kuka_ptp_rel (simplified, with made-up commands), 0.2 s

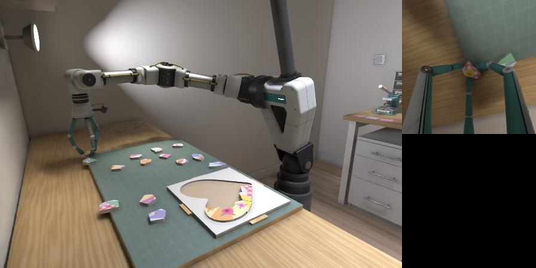R joints 120 36 -106 61 104 -89 -24, 792 -350 829, 0 1 -100, 67 74 1, 40, tips 0 -27 200, 23 13 199, -23 13 199. Torso joints 159. Base. Camera 770 706 1169, -40 -87 -28, -90 43 -3

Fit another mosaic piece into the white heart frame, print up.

GRIP(31.7)
SET_thumb({thumb_x 0.0, thumb_y 6.0, thumb_z 0.0})
SET_index({index_x -3.4, index_y -1.9, index_z 0.9})
SET_middle({middle_x 2.9, middle_y -1.9, middle_z 1.1})
